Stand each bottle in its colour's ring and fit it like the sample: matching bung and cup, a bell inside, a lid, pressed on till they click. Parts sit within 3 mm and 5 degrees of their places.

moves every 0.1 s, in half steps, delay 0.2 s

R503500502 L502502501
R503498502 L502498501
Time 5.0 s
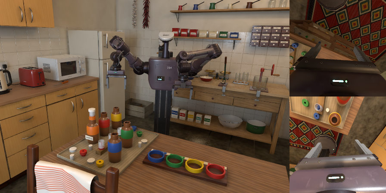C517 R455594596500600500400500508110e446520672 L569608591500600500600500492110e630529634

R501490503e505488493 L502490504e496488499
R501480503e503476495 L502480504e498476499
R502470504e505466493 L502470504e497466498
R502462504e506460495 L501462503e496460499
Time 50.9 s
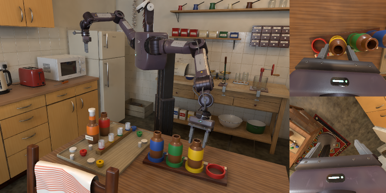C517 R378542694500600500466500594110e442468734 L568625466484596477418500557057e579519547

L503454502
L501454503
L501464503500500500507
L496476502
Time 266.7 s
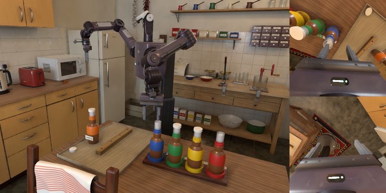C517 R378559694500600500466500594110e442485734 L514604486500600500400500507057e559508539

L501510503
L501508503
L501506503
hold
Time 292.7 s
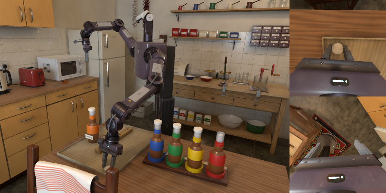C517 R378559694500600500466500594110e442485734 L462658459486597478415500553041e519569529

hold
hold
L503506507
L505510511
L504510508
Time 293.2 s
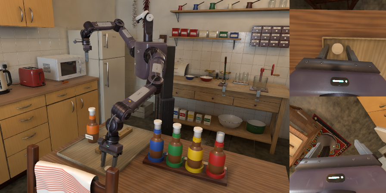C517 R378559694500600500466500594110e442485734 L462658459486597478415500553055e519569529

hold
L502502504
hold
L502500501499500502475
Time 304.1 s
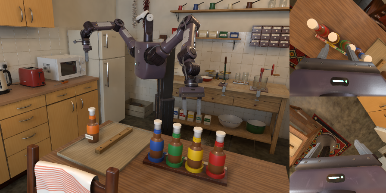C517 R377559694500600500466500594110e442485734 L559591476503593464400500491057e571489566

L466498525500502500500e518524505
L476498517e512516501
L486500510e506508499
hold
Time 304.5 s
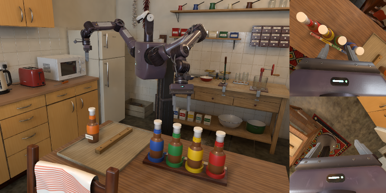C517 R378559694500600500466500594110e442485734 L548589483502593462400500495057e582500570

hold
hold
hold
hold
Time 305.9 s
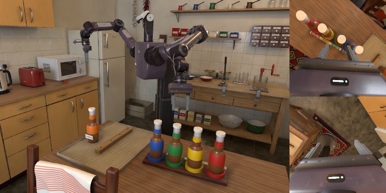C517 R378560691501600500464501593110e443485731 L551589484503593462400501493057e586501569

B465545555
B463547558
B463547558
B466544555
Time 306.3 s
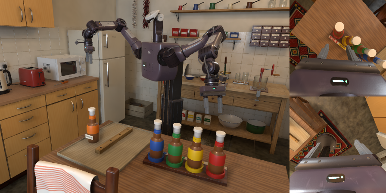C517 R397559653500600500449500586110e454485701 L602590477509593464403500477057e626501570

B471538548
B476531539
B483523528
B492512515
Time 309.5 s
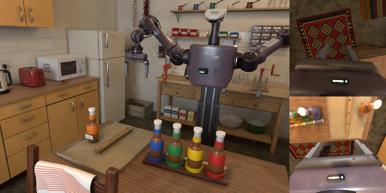C517 R492559533500600500410500543110e510485607 L760590502527593475432500427057e726501588

L453550441489532502500
L435558428484538501500
L418562419481542504500
L401562414476544503500
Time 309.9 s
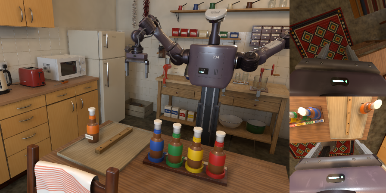C517 R492559533500600500410500543110e510485607 L752600490519591463418494444057e731508583

L385558410471546504500
L368550413466548503500
L355538418463546501500e516550438
L346528427460542501500e513556436
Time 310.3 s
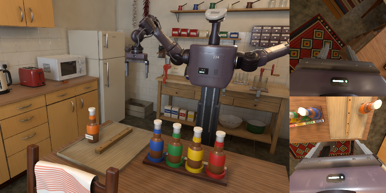C517 R492559533500600500410500543110e510485607 L732612472503584445405485472057e735515574

L341514438460538501500e508556435
L345500450458534500500e500554430
L353490463458528500500e494546428
L362484477460522501500e488544426
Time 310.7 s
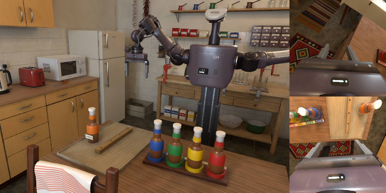C517 R492559533500600500410500543110e510485607 L694619453478562425402482513057e738530556

L376478489463518501500e485544431
L392472498468512500500
L410472503471508499500
L424474508474506499500
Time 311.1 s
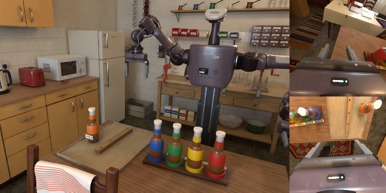C517 R492559533500600500410500543110e510486607 L665615448466539415406489533057e734539540

L439476511478504500500
L452480513483502500500
L462484513487500498500e477512462
L473486511491500499500e481504467
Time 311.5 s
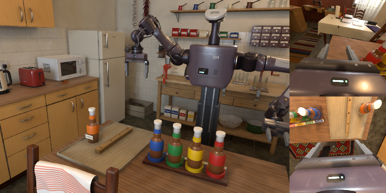C517 R492559533500600500410500543110e510486607 L651609449462525411407496538057e730543531

L483490507493500500500
L489496505
L497500505497500501500
hold
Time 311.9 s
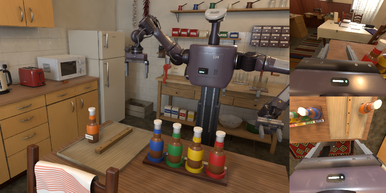C517 R492559533500600500410500543110e510485607 L644606451463518409408500538057e726545524

hold
hold
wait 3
R497498505
R493494507497500501500
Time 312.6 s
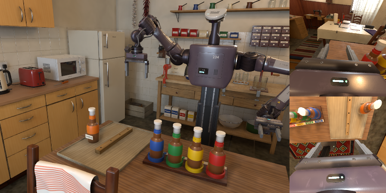C517 R492559533500600500410500543110e510485607 L644606451463517409408500538057e725546524

R489492509493498500500
R485490514493498500500
R479486517493498500500
R476484517490496500500e501498527
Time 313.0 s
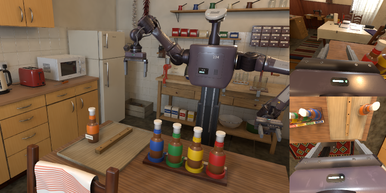C517 R490558534500600497409501542110e509486609 L644606451463517409408500538057e725546524

R475482519487496501500e500500534
R472480522486494500500e500504539
R471480524484492499500e498506542
R471480524483492500500e495510545
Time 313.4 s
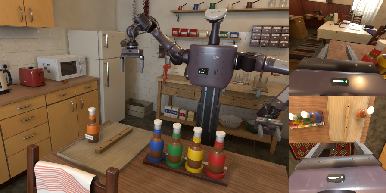C517 R484553538501599487408506538110e509487619 L644606451463517409408500538057e725546524

R470482525480492501500e496514548
R472484527480490501500 L499502502
R475484526478488500500
R478488521476488500500e492530550
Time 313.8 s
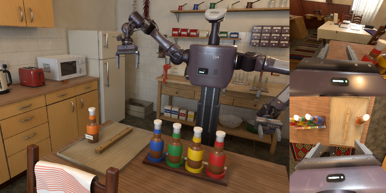C517 R478549543502597475406510532110e507489628 L644606451462517409408500538057e725546524

R480490518474486502500e493534549
R483492515474482502500e491540545
R489496509472480502500e489546541
R496496499471478504500
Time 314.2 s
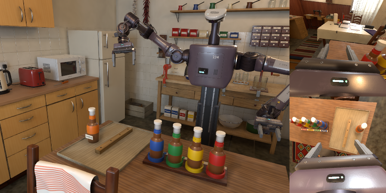C517 R473546547506590457403515519110e505497641 L643606451462517409408500538057e725546524

R501496491469476506500
R507496483469474506500
R514496476468472507500
R521506470469470510500
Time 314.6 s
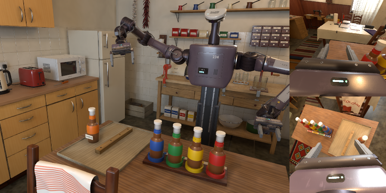C517 R472545546513578439401514497110e502510650 L643606451463517409408500538057e725546524

R527528465473468511500
R533550460479466512500e477564481
R544558450483464515500e472566466
R556554441481460516500
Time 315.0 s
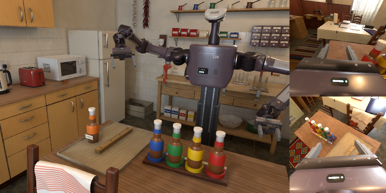C517 R476548538524565428404504471110e498524651 L643606451462517409408500538057e725546524

R567548435482458519500e473558445
R581540429481456523500
R590530426481454528500e478534426 Le501498498
R595526430481452531500e480510427
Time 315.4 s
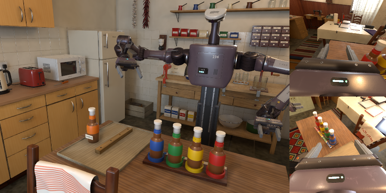C517 R491560521540559430422482440110e491541638 L643606451463517409407500538057e725545523

R604518431480448535500e483504415
R604516438484450537500e490496413
R598514446483452539500e492484417
R595514454483452542500e495472419
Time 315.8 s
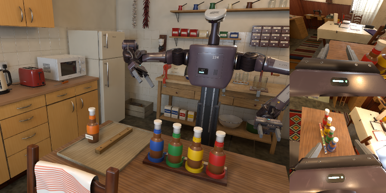C517 R510564508550560438452460422110e488543626 L643606451463517409407500538057e725546524

R588514464485452543500e502460423
R578512472485454543500e507456430
R568514476485456546500e511452435
R554514482487456547500e517446437
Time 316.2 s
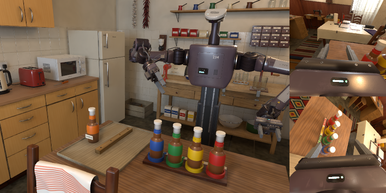C517 R533568497549571450505440420110e488535605 L644606451463517409407500538057e725546524

R542514485490458546500e520444443
R531514490491462545500e524442451
R519514494491466545500e527438461
R508510496492468543500e530438467
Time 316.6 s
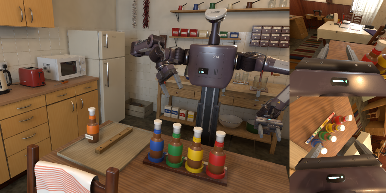C517 R542570493539582457546442433110e491526595 L644606451463517409407500538057e725546524

R498508496495470543500e532440471
R490506498496474541500e532446476
R484502499495476538500e531448483
R480500501498478535500e531452487
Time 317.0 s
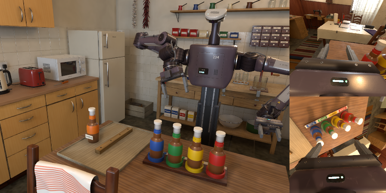C517 R544573491520589460578461451110e498513588 L644606451463517409408500538057e725546524

R477498501497482532500e530458489
R476496500499486529500e527464489
R477494501500488524500e526468491
R479494502500490522500e522472496
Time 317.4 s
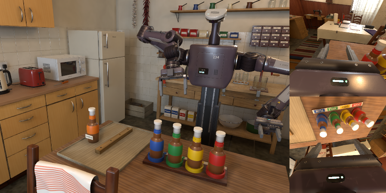C517 R539572491502591460592482465110e504502586 L644606451463517409408500538057e725546524

R481496504500492517500e519478496
R485496504501494513500e514484497
R491496503499496509500e509488497
R493500503499498504500e507492497
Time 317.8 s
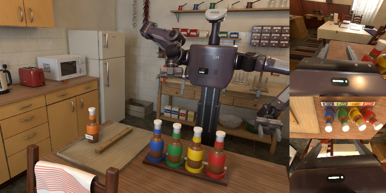C517 R534570490490591460596498473110e509496585 L644606451463517409408500538057e725546524

hold
hold
hold
hold
hold
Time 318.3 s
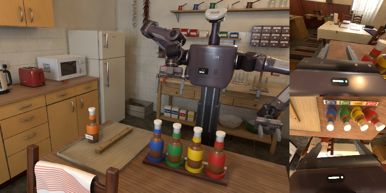C517 R534570490489591459596500473110e510495585 L644606451463517409408500538057e725546524

R498502506
hold
R498502506
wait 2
R501502503500500500460
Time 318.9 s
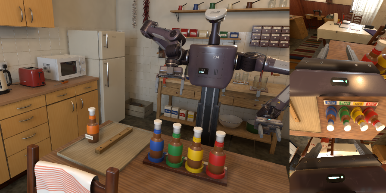C517 R534570491489591459596500474110e509495585 L644606451463517409408500538057e725546524

R507506497500500500460 L492502509
R515512493500500500460 L481502516500502500500
R529522483503502499500 L465504526500506500500e491514492
R542532475507504497460 L448504539497508501500e484526484
R556542466511504498468 L433506551497512501500e478534480
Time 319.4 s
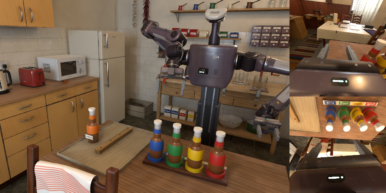C517 R536572489489591460596500473096e512495581 L641606453461517409408500539057e724547522

R566548461512504496500 L421506557497516501500
R571552457513506495500 L415506560499518502500
R570552459513506495500 L410506559496516502500
R565548462513506495500 L407504553496512502500e449554472
